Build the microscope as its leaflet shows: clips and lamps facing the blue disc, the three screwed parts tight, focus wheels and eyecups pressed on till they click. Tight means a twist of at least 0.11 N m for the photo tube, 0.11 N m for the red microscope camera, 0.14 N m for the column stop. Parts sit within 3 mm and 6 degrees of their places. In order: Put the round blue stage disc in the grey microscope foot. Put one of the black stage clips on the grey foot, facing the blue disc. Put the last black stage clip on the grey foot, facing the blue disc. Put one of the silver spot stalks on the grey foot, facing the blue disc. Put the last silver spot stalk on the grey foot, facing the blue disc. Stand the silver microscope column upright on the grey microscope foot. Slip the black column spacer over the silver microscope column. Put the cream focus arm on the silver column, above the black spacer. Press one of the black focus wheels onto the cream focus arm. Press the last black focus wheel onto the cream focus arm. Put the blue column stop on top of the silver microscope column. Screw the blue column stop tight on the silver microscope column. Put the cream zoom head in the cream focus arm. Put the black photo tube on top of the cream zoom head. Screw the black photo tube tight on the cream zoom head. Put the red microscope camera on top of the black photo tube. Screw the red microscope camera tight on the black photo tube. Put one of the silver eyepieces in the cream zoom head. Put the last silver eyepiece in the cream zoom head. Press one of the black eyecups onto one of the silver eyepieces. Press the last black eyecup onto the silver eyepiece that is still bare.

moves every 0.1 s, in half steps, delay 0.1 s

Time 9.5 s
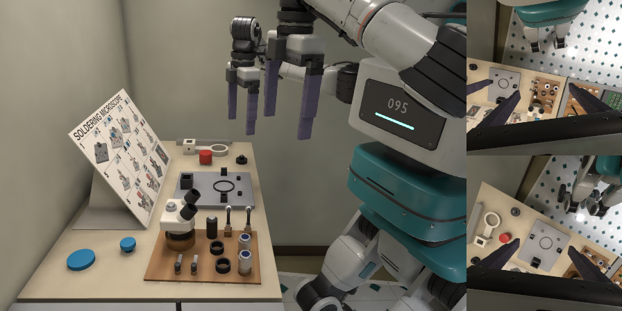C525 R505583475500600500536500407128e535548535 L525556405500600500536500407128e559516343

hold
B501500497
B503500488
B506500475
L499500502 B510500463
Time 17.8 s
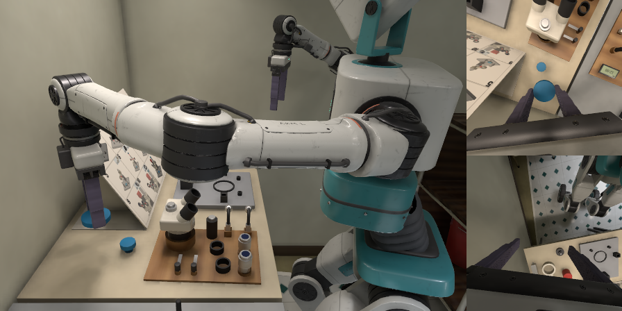C525 R540583534500600500468500405128e602548560 L432600392499600500547501412056e489537341

L599442566502526496500
L601458576502528496500
L600474584499528497500e494478526
L599484590499526497500e489480541
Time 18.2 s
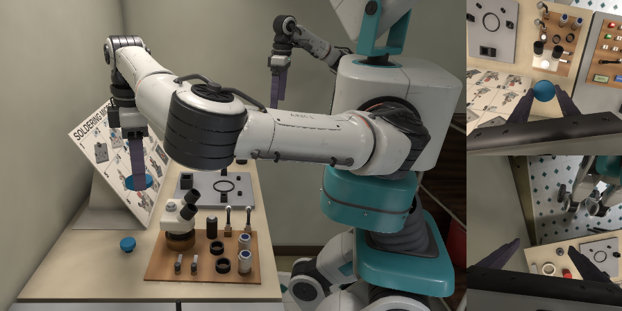C525 R540582534500600500468500405128e602548560 L454588407499600500528501404056e489531342

L596494596501526498500e487486551
L594504597501528498500e486490562
L589516597501528498500e485494575
L583526601502528496500e487500580
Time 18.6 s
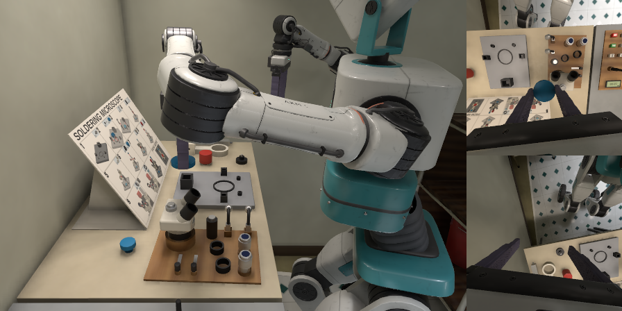C525 R540583534500600500468500405128e602548560 L475587428499600500508500400056e486529356

L574540601501528498500
L564556599501526498500
L549570594503524499500
L534580584502520501500
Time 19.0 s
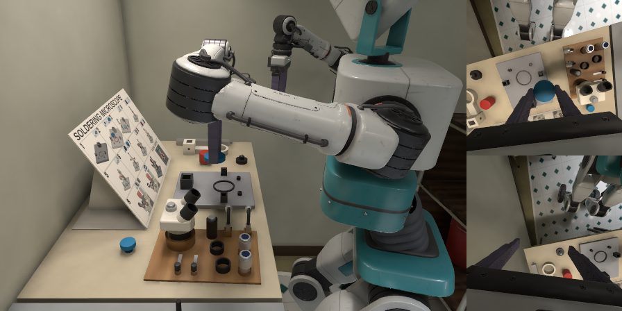C525 R540583534500600500468500405128e602548560 L491598449501600499487499401056e485533378

L519584568502514501500
L507582552502510501500
L499574535
L496562522502502501500
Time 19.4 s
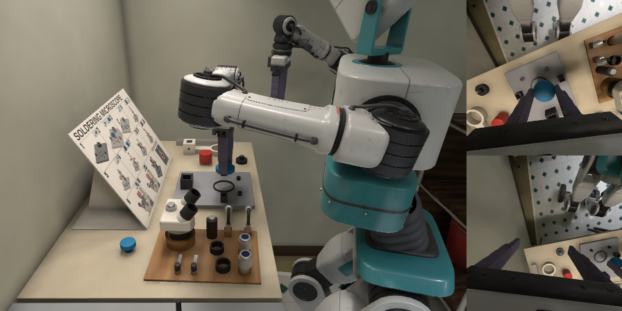C525 R540582534500600500468500405128e602548560 L495616463501600499477499403056e486542390

L498548510
L499536502
L498518499
hold
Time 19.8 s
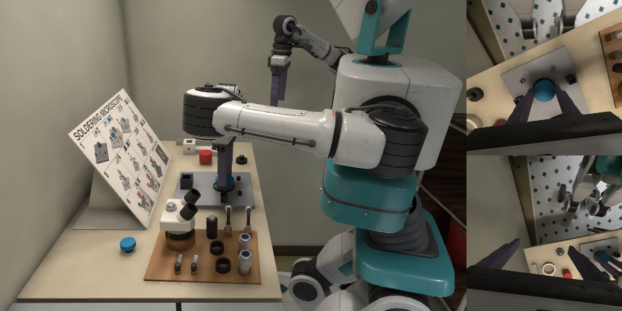C525 R540582534500600500468500405128e602548560 L495626465500600500476500403056e486547392

hold
L500500500
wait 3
L498502499
L497506501502500501500
L497508501
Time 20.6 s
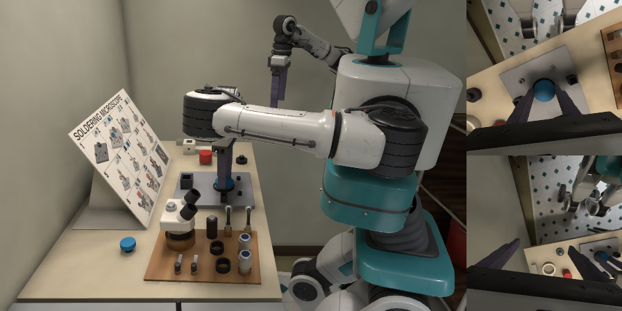C525 R540582534500600500468500405128e602548560 L494626466500600500477500403056e486547392

L498510499
L498510499
L499508502
L499506502
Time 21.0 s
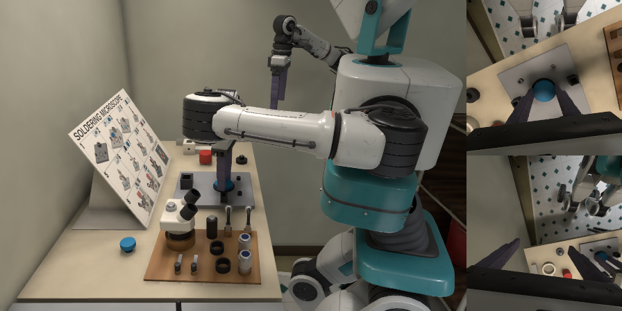C525 R540582534500600500468500405128e602548560 L494628466500600501477500403056e486548392

hold
hold
L500504500500500500515
L500504500500500500512
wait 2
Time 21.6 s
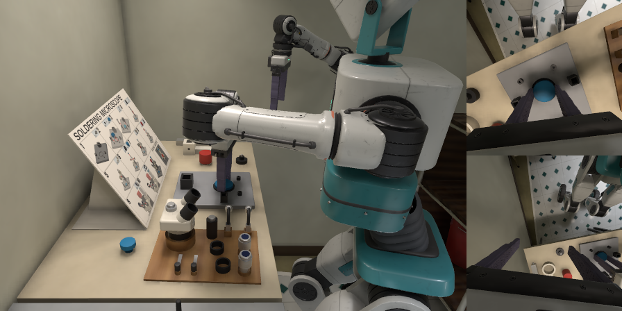C525 R540582534500600500468500405128e602548560 L494628466500600501477501403064e486548391

hold
hold
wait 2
L500472500
L505442494500498500460
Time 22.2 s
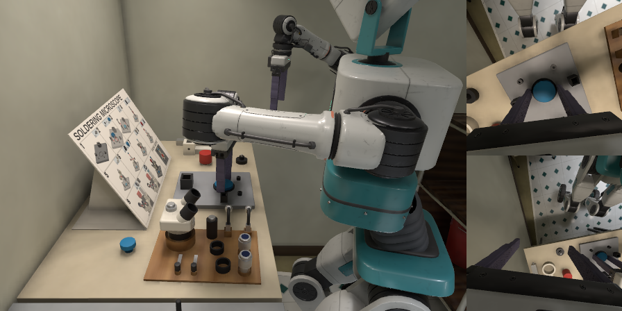C525 R540583534500600500468500405128e602548560 L494627466500600501477501403068e486547391

L522422473500488500460e495450469
L537418444501476498460e492444450
L538430414499454497461
L532448389499432497500
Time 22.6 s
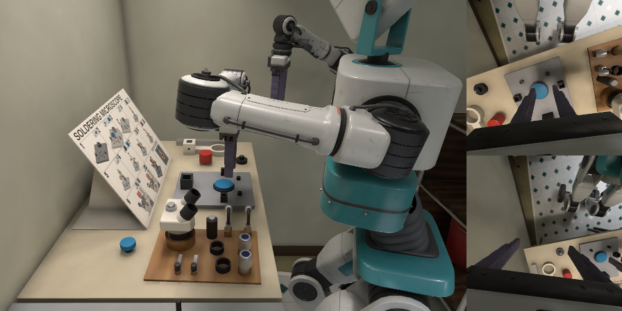C525 R540582534500600500468500405128e602548560 L500610454500600502497502400028e484536380

L517468373499422497500
L503480367498420499500
L493490364497418496500
L484496364497418496500e537496360
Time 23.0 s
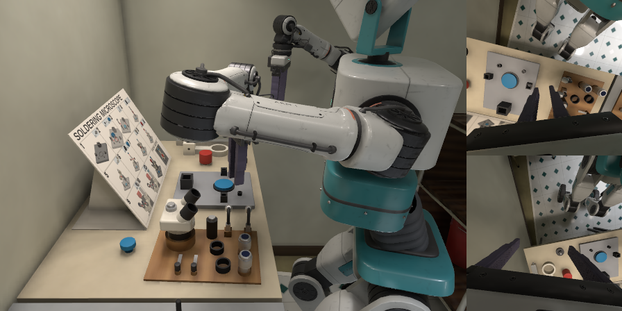C525 R540583534500600500468500405128e602548560 L502604425499600502554502416027e486533351

L475502365497418496500
L469506368498418499500
L459516375498420499500
L451524387496426498500
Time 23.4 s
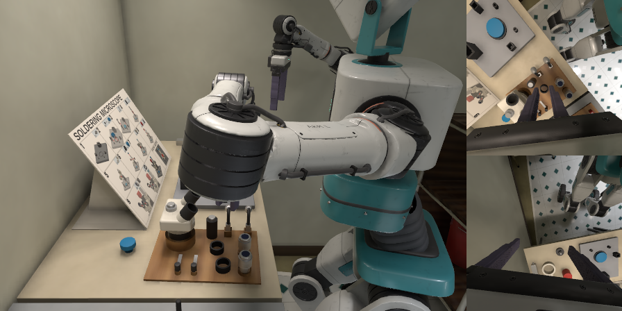C525 R540582534500600500468500405128e602548560 L494606397499600502593501463027e500537321

L447532407496442498500
L443540429498458499500
L451548453498474499500
L465552475497488501500e504506497
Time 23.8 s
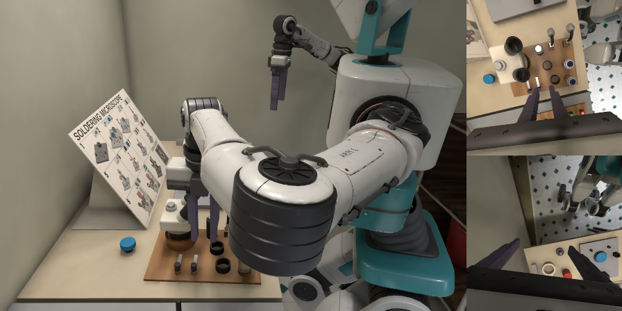C525 R540582534500600500468500405128e602548560 L483614381501600501600500496027e509543310

L481544489e496504503
L493532497
L498518499
L500506500
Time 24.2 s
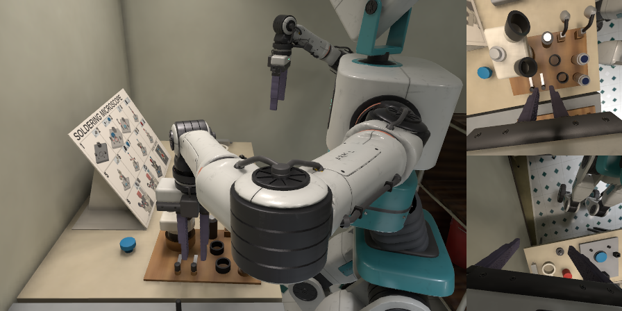C525 R540582534500600500468500405128e602548560 L481622380500600500600500497027e509544311

hold
hold
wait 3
L498518499500498500500
L497536501
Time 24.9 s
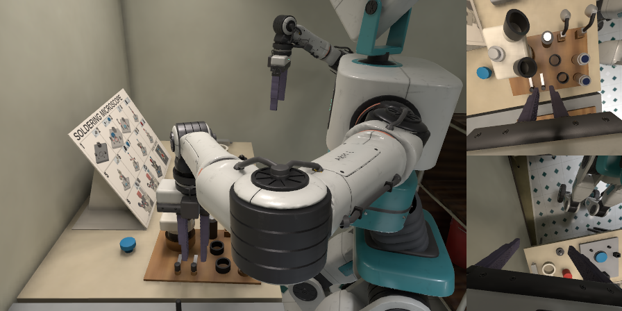C525 R540582534500600500468500405128e602548560 L480623380500600500600500498027e509545311

L497536501
L498526499500498500500
L500514500
L500506500500500500500
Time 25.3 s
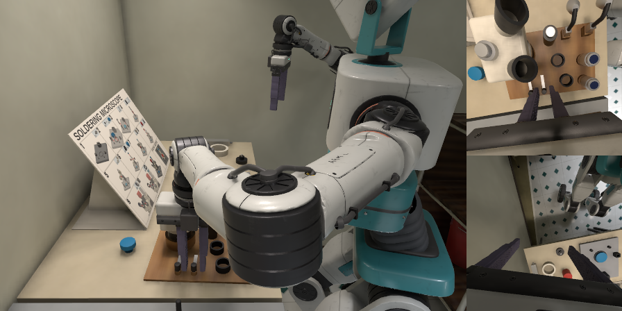C525 R540582534500600500468500405128e602548560 L480629380500600500600500499027e507546312

hold
L500500500500500500473
hold
hold
hold
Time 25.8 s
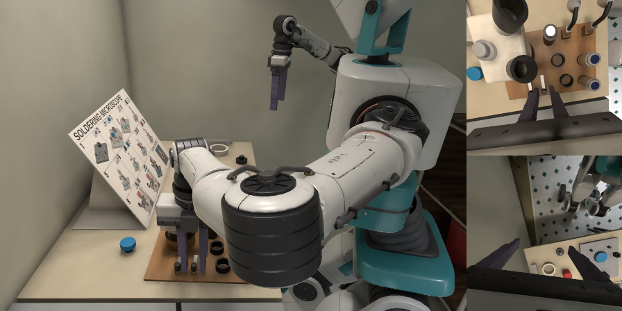C525 R540582534500600500468500405128e602548560 L480629380500600500600500499021e507546312

hold
hold
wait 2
L502472501
L507444503500498500500
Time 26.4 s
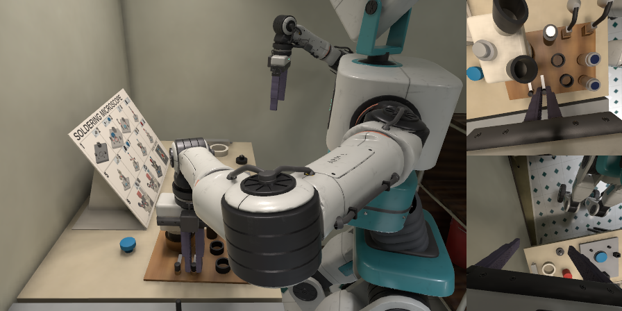C525 R540583534500600500468500405128e602548560 L480627380500600500600500499012e508546311

L529428518500488500500
L551422537498474499500
L564432561498452499500e467462538
L566448581499434497500e450456560
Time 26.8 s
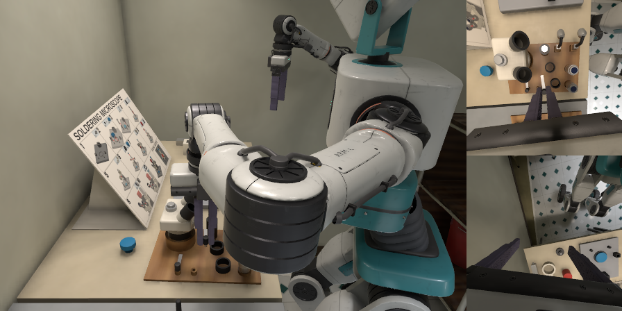C525 R540582534500600500468500405128e602548560 L490611388499600500598501520012e505540315

L558464593501424498500e441458583
L550476601501420498500e440462596
L546486605501418498500e445464609
L540492609502418501500e454466618
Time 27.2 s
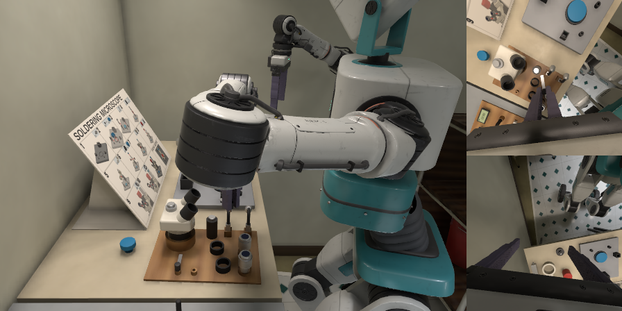C525 R540582534500600500468500405128e602548560 L501605410500600499569501572012e492531336

L532494610502418501500e466468621
L530496611503418499500e477472620
L526500614502418501500
L522504614502418501500
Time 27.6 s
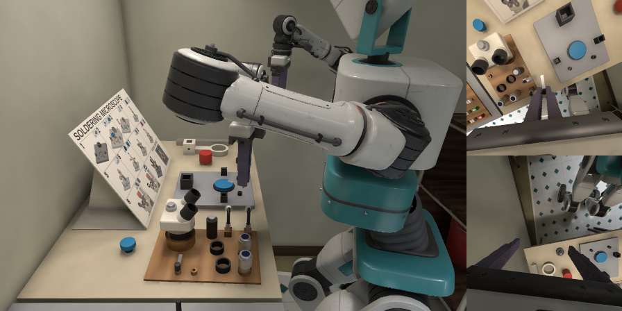C525 R540582534500600500468500405128e602548560 L508604434500600499513501599011e487524364

L516508613504418502500
L511512613504420502500
L502518614502422501500
L491524608502428501500
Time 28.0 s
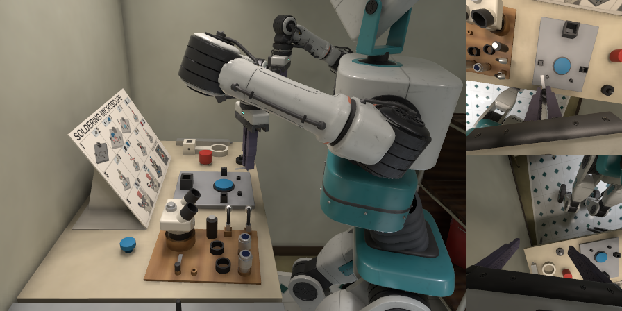C525 R540582534500600500468500405128e602548560 L511606459500600498454501589012e490523390

L481532593504446502500
L474542574504466502500
L474548552504480502500
L477550531502490501500
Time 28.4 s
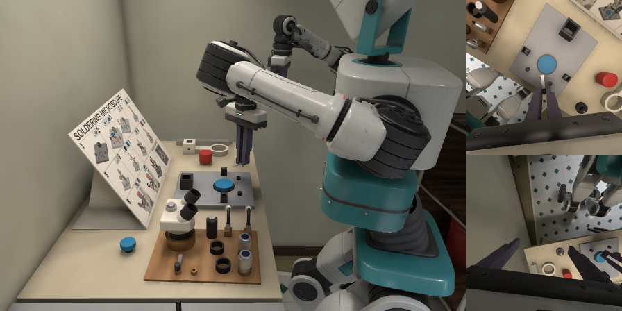C525 R540582534500600500468500405128e602548560 L507615476500600499430501571011e494530404

L484542515
L494532504
L500518500
L498506499
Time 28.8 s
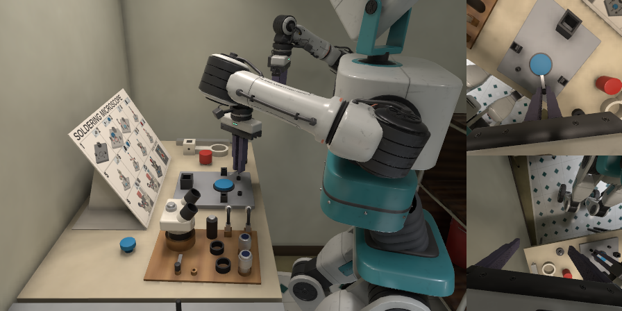C525 R540582534500600500468500405128e602548560 L506622478500600500429500570011e494534406

hold
hold
L500500500
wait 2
L500502500
L502506501502498501500
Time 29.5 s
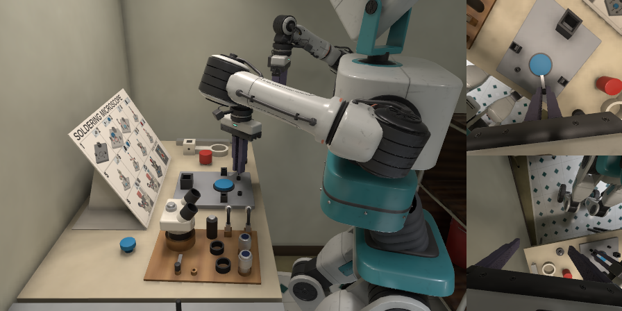C525 R540582534500600500468500405128e602548560 L505622477500600500429500570011e494534406

L502510501
L501512498
L501512498
L500510500
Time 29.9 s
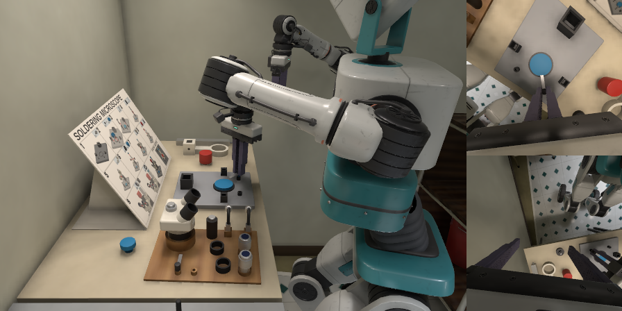C525 R540582534500600500468500405128e602548560 L506625477500600500428499569011e494535406

L500510500
L500512500
L500508500
hold
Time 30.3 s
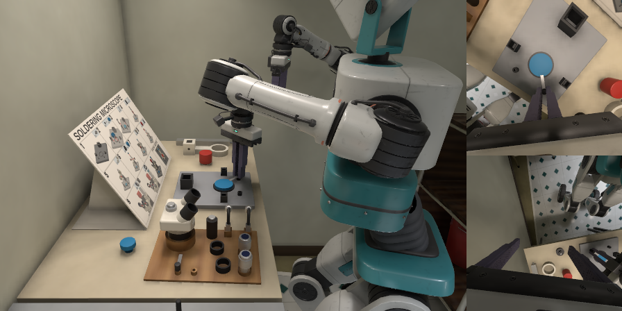C525 R540582534500600500468500405128e602548560 L506626477500600500428499569012e494536407

hold
L500500500
hold
hold
hold
L500500500500500500514
L500500500500500500511
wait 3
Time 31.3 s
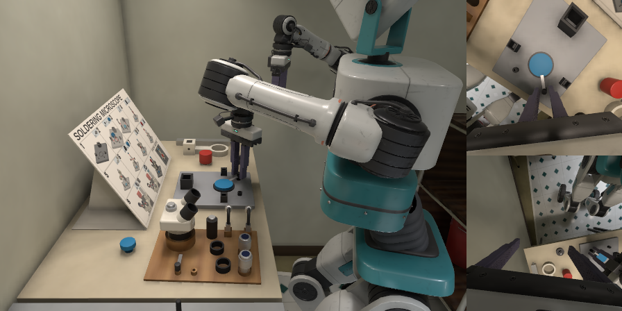C525 R540582534500600500468500405128e602548560 L506626477500600500428499569026e494536406

hold
hold
hold
L500470500
L503436499500502500504
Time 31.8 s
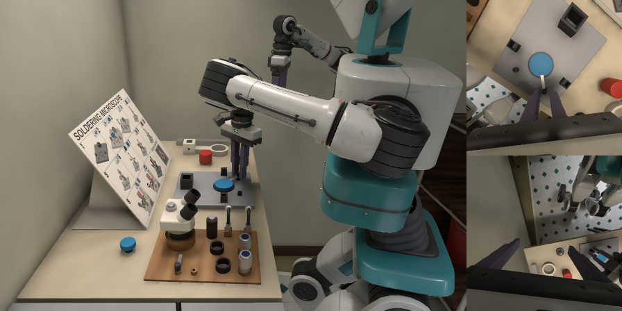C525 R540583534500600500468500405128e602548560 L506624477500600501428499569023e494535406

L511420490500510500500
L522420473498520499500
L535448435498540499500
L542482400498558499500
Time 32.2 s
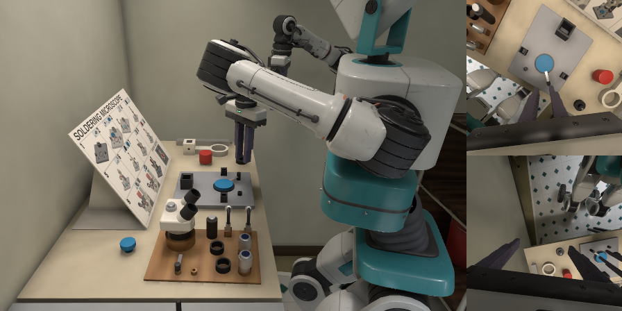C525 R540583534500600500468500405128e602548560 L511608470499600500441499581027e492525398

L526500382498572499500
L504506374498582499500
L486506370498586499500
L474504371496586498500
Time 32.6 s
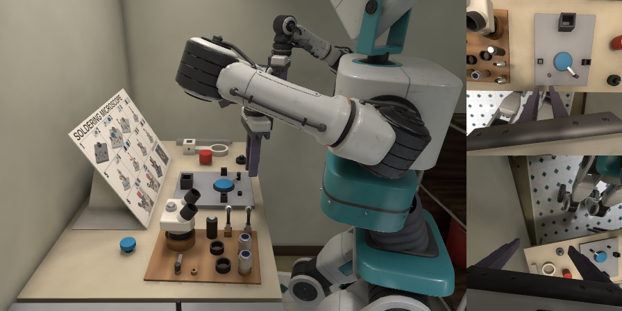C525 R540583534500600500468500405128e602548560 L512608443499600501497499600027e486525374

L467504372496586498500
L462504374496586498500
L459504375496584498500
L454502377498584499500e548526364
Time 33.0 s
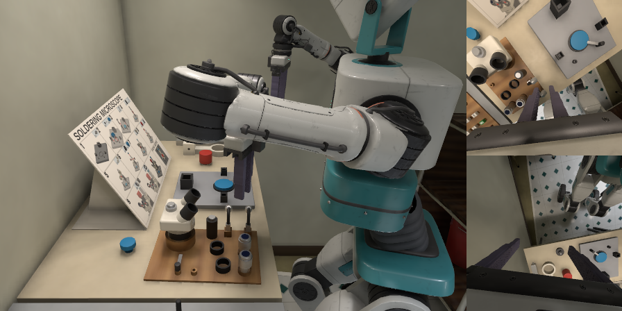C525 R540582534500600500468500405128e602548560 L504609415500600501559500581027e489531342

L449502381497584501500e560524371
L445502386497582501500e568528388
L433504394496580500500
L421506405496574498500
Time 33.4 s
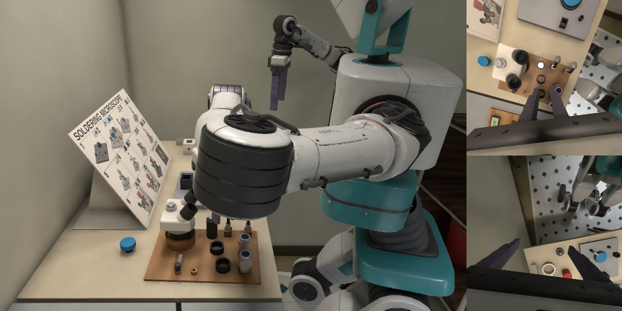C525 R540583534500600500468500405128e602548560 L491609391499600501595500531027e504537316

L417516432498556499500
L418528462497538501500
L433542482497522501500
L453550491497512501500
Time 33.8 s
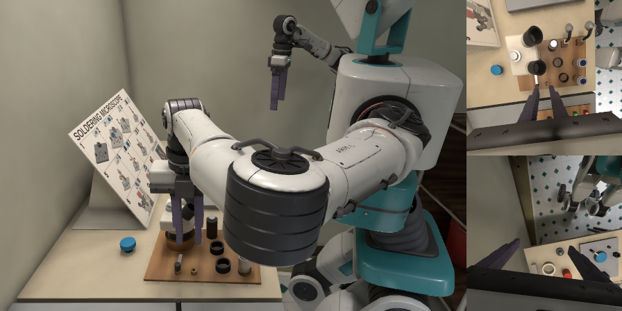C525 R540582534500600500468500405128e602548560 L475614381500600500600500499027e506541313

L476546495
L490536498
L498520499
hold
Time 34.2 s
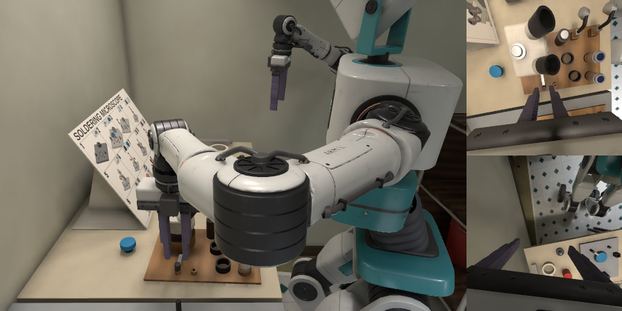C525 R540582534500600500468500405128e602548560 L471622380500600499600500497027e505543314

hold
hold
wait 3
L498518499
L498534499503498499500e500500500
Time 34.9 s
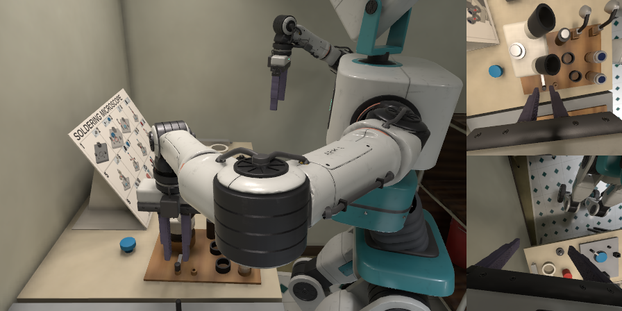C525 R540582534500600500468500405128e602548560 L471622380500600500600500497027e505544314

L501534498e500500500
L499524497e500506500
L501514498
L500504500
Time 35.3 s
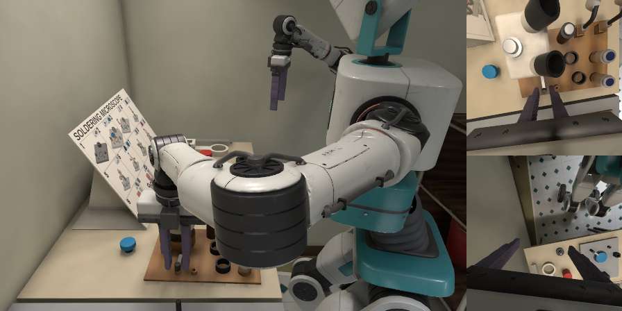C525 R540583534500600500468500405128e602549560 L471629380500600500600500498027e505545315

hold
L500500500500500500474
hold
hold
hold
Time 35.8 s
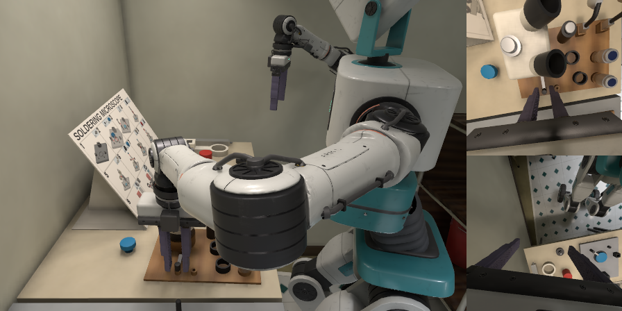C525 R540582534500600500468500405128e602548560 L471629380500600501600500498012e505545315

hold
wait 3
L501474498
L506444492
L527426471
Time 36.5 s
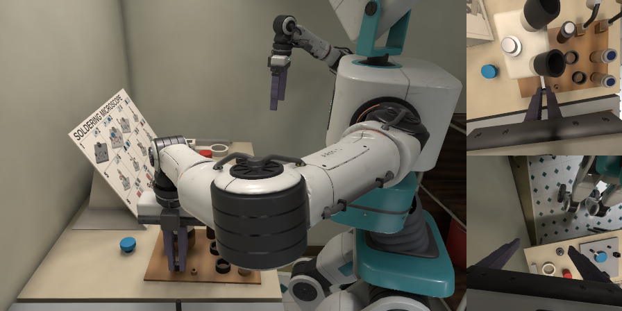C525 R540583534500600500468500405128e602548560 L471625379500600501600500498011e506543313

L549420452
L569422457
L578430479
L565440517496498498500
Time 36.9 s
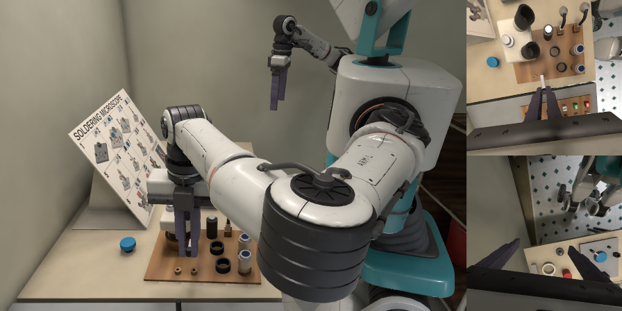C525 R540582534500600500468500405128e602548560 L483608371499600501600501498011e519543303

L543450549
L525462560e453460540
L514472555
L507480541
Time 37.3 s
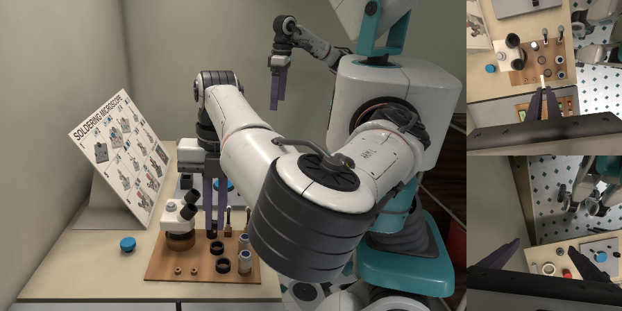C525 R540582534500600500468500405128e602548560 L492598381500600499600500499011e510536310

L502488529
L500494515
hold
hold
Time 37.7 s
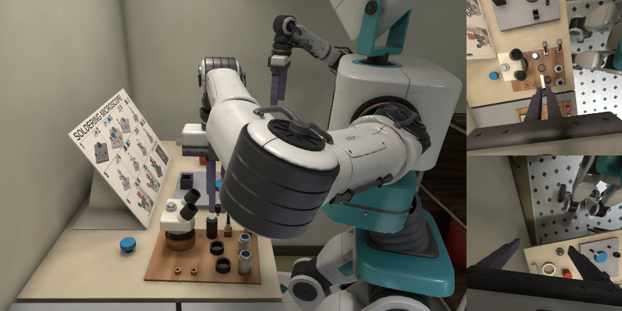C525 R540583534500600500468500405128e602548560 L492595386500600500600500499011e508534313

B499500501
B492500511
B481500528
R502498496 B470499544
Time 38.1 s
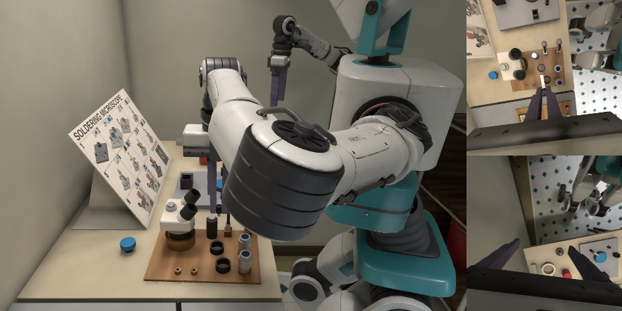C525 R539583532500600500470500405128e600548559 L495595383500600499600500501011e516534309

L504500497 B465498551
L503500499 B468498547
B478499533
B491500514
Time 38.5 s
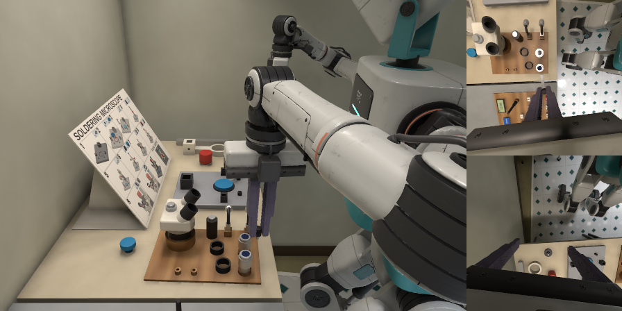C525 R538582519500600500484500401128e594548556 L516595366499600500599501516011e545534296

R496502503 L496500503
L496500503
hold
hold
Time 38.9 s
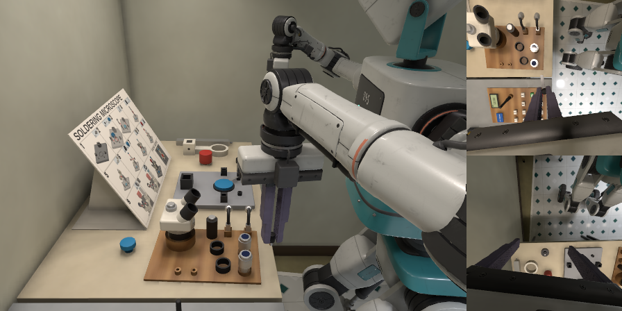C525 R537583519500600500485500401128e594548556 L517595365500600500599500517011e545534296

hold
hold
L497506530500498500500
L492514560500496500500
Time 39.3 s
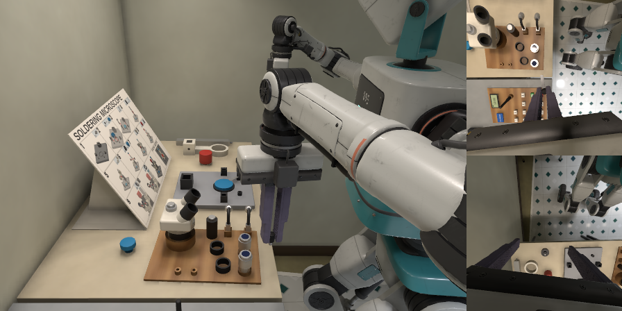C525 R538582518500600500485500401128e594548556 L517596368500600500598500517011e543533298

L486520591500488500500
L484522614502478501500e417474593
L484522625502472501500e419474608
L485520627502470501500e429482615
